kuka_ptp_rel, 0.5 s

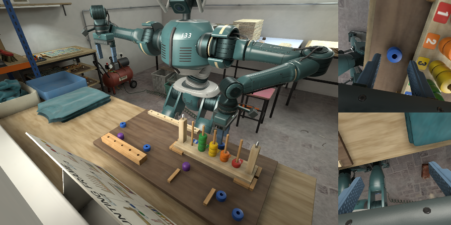R joints 122 82 -91 131 -66 110 -127, 286 -321 282, 0 0 -100, 0 -100 0, 110. L joints 98 91 -115 134 -102 78 -45, 289 348 69, 0 0 -100, 100 0 0, 46. Torso joints 333. Base. Camera 848 534 530, -66 -53 -52, -61 79 -3

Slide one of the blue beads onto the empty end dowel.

R: PTP_REL {A1 0.00, A2 -0.08, A3 0.00, A4 -0.03, A5 0.01, A6 0.00, A7 0.04}
L: PTP_REL {A1 -1.86, A2 -0.76, A3 -1.26, A4 -0.86, A5 -1.94, A6 -2.45, A7 0.55}
